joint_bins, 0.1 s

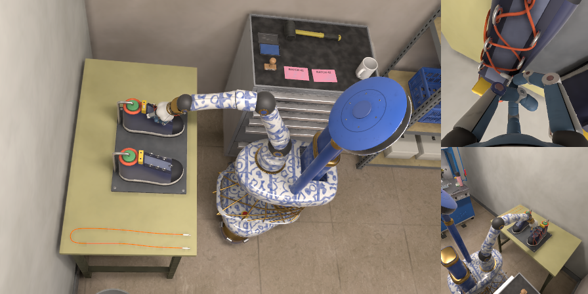R joints 12 21 8 92 -16 35 -82, 655 -84 157, 52 -15 -84, 9 99 -12, 11, tips 0 28 101, 7 2 134, -6 1 134. Torso joints 402. Base. Camera 627 930 1962, -14 -44 -89, -99 -2 17

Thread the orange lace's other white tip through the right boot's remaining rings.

126 128 128 127 127 129 130 13 128 128 128 128 128 128 128 128 128 128 128 128 128
